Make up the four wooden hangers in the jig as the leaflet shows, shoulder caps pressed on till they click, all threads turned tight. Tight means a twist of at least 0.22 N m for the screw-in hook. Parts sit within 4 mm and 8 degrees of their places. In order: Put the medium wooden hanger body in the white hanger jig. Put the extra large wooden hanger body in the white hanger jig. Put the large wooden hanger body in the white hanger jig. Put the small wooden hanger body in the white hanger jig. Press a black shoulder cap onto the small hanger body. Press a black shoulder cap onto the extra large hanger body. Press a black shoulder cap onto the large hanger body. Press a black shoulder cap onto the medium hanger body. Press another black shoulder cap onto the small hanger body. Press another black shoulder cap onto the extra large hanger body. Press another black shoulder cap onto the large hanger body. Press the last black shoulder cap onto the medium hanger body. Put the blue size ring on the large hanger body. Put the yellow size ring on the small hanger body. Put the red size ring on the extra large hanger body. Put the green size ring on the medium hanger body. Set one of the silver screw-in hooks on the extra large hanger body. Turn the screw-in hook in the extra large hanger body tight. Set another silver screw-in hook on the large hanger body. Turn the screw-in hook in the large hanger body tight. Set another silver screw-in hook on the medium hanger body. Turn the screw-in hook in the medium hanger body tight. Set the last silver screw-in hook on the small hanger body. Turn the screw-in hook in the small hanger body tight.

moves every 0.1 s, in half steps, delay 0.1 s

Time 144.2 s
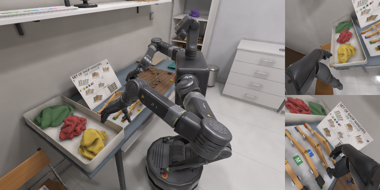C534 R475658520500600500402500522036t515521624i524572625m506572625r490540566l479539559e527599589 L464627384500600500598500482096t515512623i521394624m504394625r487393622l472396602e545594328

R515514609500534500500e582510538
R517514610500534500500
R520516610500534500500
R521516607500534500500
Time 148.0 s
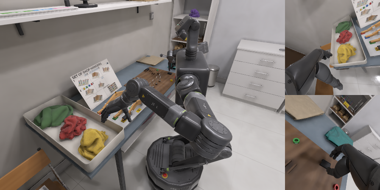C534 R572683641499600500546501589036t515521624i524572625m506572625r490540566l479539559e623605581 L464627385500600500598500482096t515512623i521394624m504394625r487393622l472396602e545594328

R497498499
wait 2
R499520498
R499540498501500497500e490514507
R498550501e487514509 Le502500499
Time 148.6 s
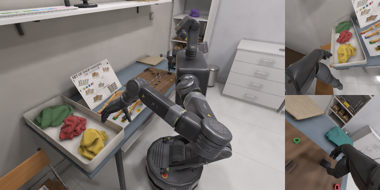C534 R571684641499600499546501589036t515521624i524572625m506572625r490540566l479539559e623605582 L464627385500600500598500482096t515512623i521394624m504394625r487393622l472396602e545594328

R498546501t500502500i500497500m500498500
R500532500t500505500i500495500m500495500
R499520498i500495500
Rt500504500i500495500m500495500
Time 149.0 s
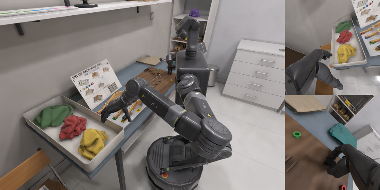C534 R572694641501600500546500589032t515523624i524570625m506570625r490540566l479539559e620608584 L464627385500600500598500482096t515512623i521394624m504394625r487393622l472396602e545594328

R497500499t500503500i500495500m500495500
Rt500503500i500495500m500495500
Rt500499500i500499500m500499500
Rt500507499i499497499m500498499
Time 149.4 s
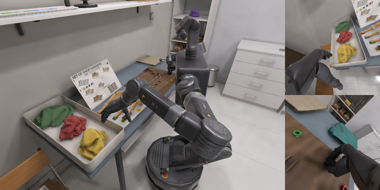C534 R571695641500600500546500589024t515526625i524564626m506565626r490540566l479539559e619608585 L464627385500600500598500482096t515512623i521394624m504394625r487393622l472396602e545594328

Rt501514497i499495498m500495498r500500497l500501498
Rt502518495i499492498m499493497l501500497
Rr500500497l501500497
Rt501517495i498490497m499491497r500500497l501501497
R496488498r500500497l500500498
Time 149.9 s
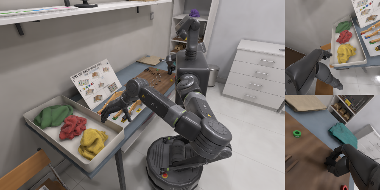C534 R571695641500600500546500589021t515528624i524564626m506565625r490540563l479539557e619608585 L464627385500600500598500482096t515512623i521394624m504394625r487393622l472396602e545594328

R491472494500498500500r500500497l500500498
R471464479500494500500r500500497l500500498
R440470459500488500500
R417480443500484500500
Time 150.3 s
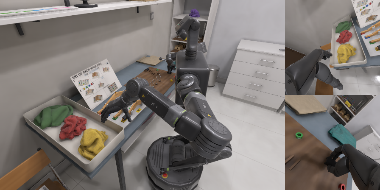C534 R569690640500600500544500590021t515528624i523564625m506564625r491540559l479539554e620607584 L464627385500600500598500482096t515512623i521394624m504394625r487393622l472396602e545594328

R408482437500480500500r499501498l500501498e469504522
R407482436500480500500e465504524
R408482434500482500500e456504528
R407482433500482500500r500502499l500501499e447500532
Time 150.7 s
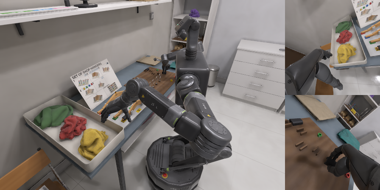C534 R549686625500600500531500595021t515528624i523564625m506564625r490541557l479541551e611607590 L464627385500600500598500482096t515512623i521394624m504394625r487393622l472396602e545594328

R407482433500482500500e438500533
R410482433498480501500e431500531
R409484432497480499500e424498531
R411482430499480498500
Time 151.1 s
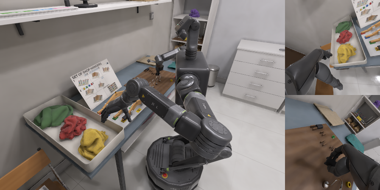C534 R532683613500600501519499598021t515528624i523564625m506564625r490542556l478541551e601607595 L464627385500600500598500482096t515512623i521394624m504394625r487393622l472396602e545594328

R411482430500482500500
R412482429500482500500
R414482428500480500500
R414482425498480501500
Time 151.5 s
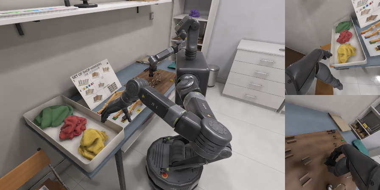C534 R514679599500600501506499600021t515528624i523564625m506564625r490542556l478541551e582606600 L464627385500600500598500482096t515512623i521394624m504394625r487393622l472396602e545594328

R416482424498482501500
R416482424500482500500e391486493
R418482423499480498500e393482486
R419482422499480498500e394486476
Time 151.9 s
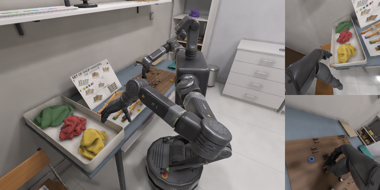C534 R497676583500600501492499600021t515528624i523564625m506564625r490542556l478541551e559604601 L464627385500600500598500482096t515512623i521394624m504394625r487393622l472396602e545594328

R420482419498480501500e399490470
R423482420498482501500e402486463
R425482420498482501500
R426480417500480500500
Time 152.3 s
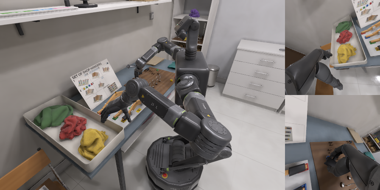C534 R480672566500600500478500598021t515528624i523564625m506564625r490542556l478541551e538601595 L464627385500600500598500482096t515512623i521394624m504394625r487393622l472396602e545594328

R426480415500480500500
R429482415500480500500
R431482414498480501500e427490441
R431482414498482501500e431486436
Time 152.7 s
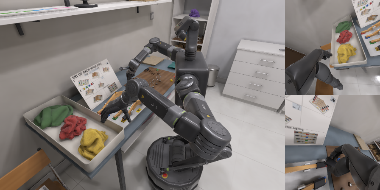C534 R464669548501600500464500593021t515528624i523564625m506564625r490542556l478541551e520599584 L464627385500600500598500482096t515512623i521394624m504394625r487393622l472396602e545595328

R433482413499482503500e433490432
R436484411501480502500e438498431
R437480412500480500500e445498431
R436478411498482501500t500517495i499491497r500501500e449490423
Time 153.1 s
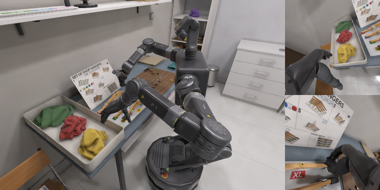C534 R450665529500600501452500588021t515528624i523564625m506564625r490542556l478541551e506597570 L464628385500600500598500482096t515512623i521394624m504394625r487393622l472396602e545595328

R439482411498482501500
R440482410499480503500
R443484411498480501500
R439482408498480501500
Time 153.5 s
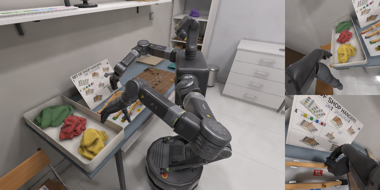C534 R437662510501600500440500580021t514528624i523563625m506564625r490543556l478541551e496596554 L463627385500600500598500483096t515512623i521394624m504394625r487393622l472396602e545594328

R441486407499482503500e470500407
R444500408501480502500e475508403
R445514409501480502500
R449538419498480501500e486552410
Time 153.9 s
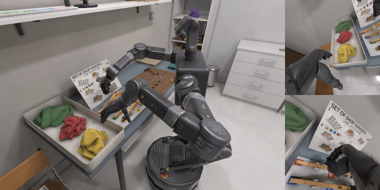C534 R424660491501600500430500571021t514528624i523563625m506564625r490543556l478541551e489597535 L463627385500600500598500482096t515512623i521394624m504394625r487393622l472396602e545595328

R459564434499482503500e497582425
R471582454499482503500e503594444
R486584476499484503500e507586468
R493572493499488503500e510566486
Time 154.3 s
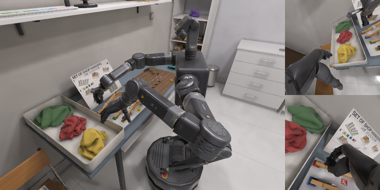C534 R415671475501600500421500561021t514528624i523563625m506564625r490543556l478541551e488612519 L463627385500600500598500482096t515512623i521394624m504394625r487393622l472396602e544594328

R500554500499492503500
R502532503
R502514503
hold
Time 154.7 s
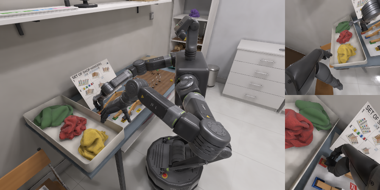C534 R414683474500600500417500556021t514528624i523563625m506564625r490543556l478541551e490621517 L463627385500600500598500482096t515512623i521394624m504394625r487393622l472396602e544595328

hold
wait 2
R504496502
R505496504
R505496504
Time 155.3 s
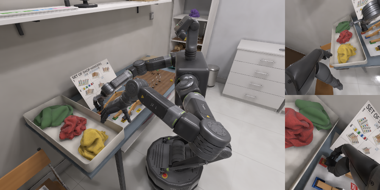C534 R414684474500600500417500556021t514528624i523563625m506564625r490543556l478541551e490622517 L463627385500600500598500482096t515512623i521394624m504394625r487393622l472396602e544595328

hold
hold
hold
R501502502
R501506502
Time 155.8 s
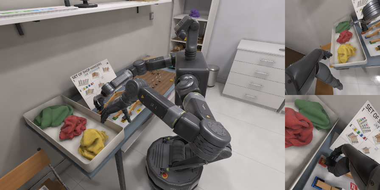C534 R414684474499600500417500556021t514528624i523563625m506564625r490543556l478541551e490622518 L463627385500600500598500482096t515512623i521394624m504394625r487393622l472396602e544595328

R501510504499500498500
R501510504t502517495i499492498m500491496
R501508502500500500500
R503508501
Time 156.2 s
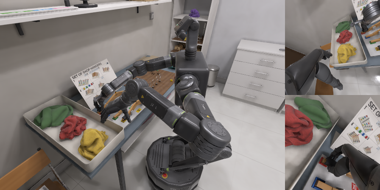C534 R414686475500600500417500556021t514528624i523564625m506564625r490543556l478541551e490623517 L463627385500600500598500482096t515512623i521394624m504394625r487393622l472396602e544595328

R503508501
R501508502
R501508502
R501508502
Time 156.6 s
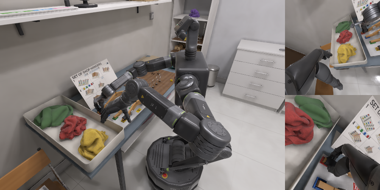C534 R414688475500600500417500556021t515528624i523564626m506564625r490543556l478541551e490624517 L463627385500600500598500482096t515512623i521394624m504394625r487393622l472396602e544595328

R503506501
R503504501
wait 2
R503506501t502525492i499488496m500488495
R503512501t503527490i498486495m499486494
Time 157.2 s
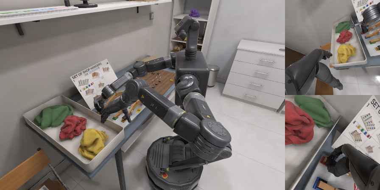C534 R414689475500600500417500556021t515528624i523564625m506564625r490543556l478541551e491624516 L464627385500600500598500482096t515512623i521394624m504394625r487393622l472396602e544595328

R503516501t503528490m499486494
R503520501
R504524502
R504528502
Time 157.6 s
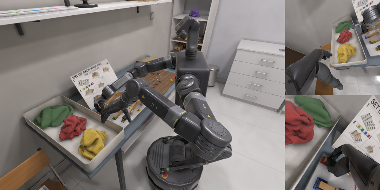C534 R414689475499600500417499556020t514528624i523563625m506563624r490543556l478541551e491625516 L464627385500600500598500482096t515512623i521394624m504394625r487393622l472396602e544594328

R503530501
R503536501
R504536502
R497502502500500500500
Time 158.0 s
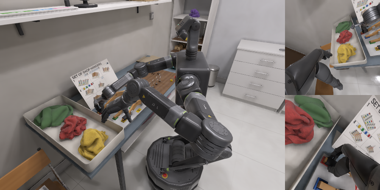C534 R414690475498600500417499556020t514528624i523562625m506563624r490543556l478541551e491626515 L464627385500600500598500482096t515512623i521394624m504394625r487393622l472396602e545594328

hold
hold
Ri499487496m500489496
hold
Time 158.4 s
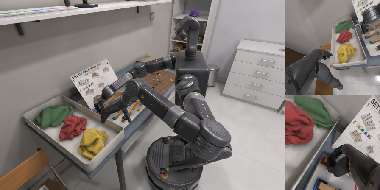C534 R413690475499600500417499556020t514527624i523562625m506562624r490543556l478541551e491625516 L464627385500600500598500482096t515512623i521394624m504394625r487393622l472396602e544595328

hold
Rt503526491i498488496
R498504501t501512497i499495498m500495498
R498502501t500499500i500501500m500501500
hold
R500500500t500499500i500502500m500502500
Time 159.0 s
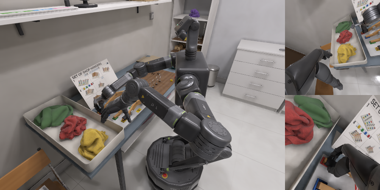C534 R413690475499600500417499556023t514525625i523563625m506563624r490543556l478541551e491625516 L464627385500600500598500482096t515512623i521394624m504394625r487393622l472396602e545595328

Rt500499500i500503500m500502500
Rt501497500i500504500m500504500
Rt501495500i500507501m500507501r500498503l500499503
Rt501497500r500497504
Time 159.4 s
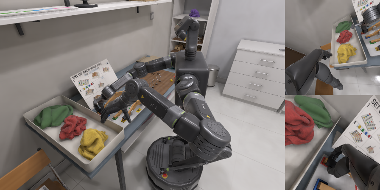C534 R413690475499600500417499556029t514522625i523566625m506567624r490543556l478541551e491625516 L463627385500600500598500482096t515512623i521394624m504394625r487393622l472396602e544595328

Rt501499500i500504500r500498507l501498506
R501496502t501501500i500502500m500502500l501499503
R501480502r500499503
R501458502r500500502l500500502
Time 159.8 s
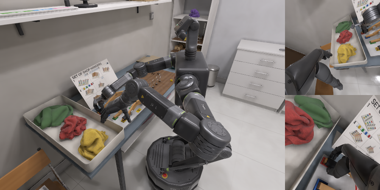C534 R413690475499600500417499556036t515521625i523572626m506572625r490540563l479539556e491625516 L463627385500600500598500482096t515512623i521394624m504394625r487393622l472396602e544595328

R501432502r500500502
R503416501
R503410501r500500501l500500502e491452511
R503416501r500500501e493452507
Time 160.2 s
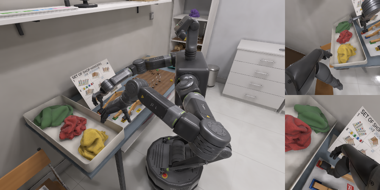C534 R413675475498600500417499556036t515521625i523572626m506572625r490540565l478539558e489620519 L463627385500600500598500482096t515512623i521394624m504394625r487393622l472396602e544595328

R502436503
R502454503
R501476502
hold
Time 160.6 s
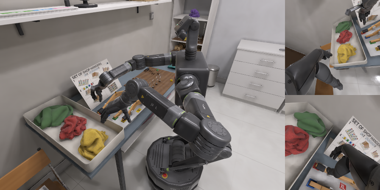C534 R413663475498600500417499556036t515521625i523572626m506572625r490540566l478539559e488612520 L463627385500600500598500482096t515512623i521394624m504394625r487393622l472396602e545594328

R503498501
hold
hold
B498496500
B493485501
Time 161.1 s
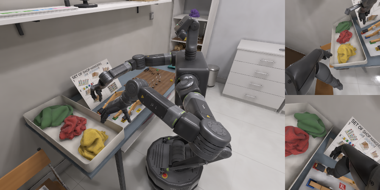C534 R413663475499600500417499556036t515521625i523572626m506572625r490540566l478539559e488612520 L463627385500600500598500482096t515512623i521394624m504394625r487393622l472396602e545594328

B487471501
B482461502
B480458502
B482462502
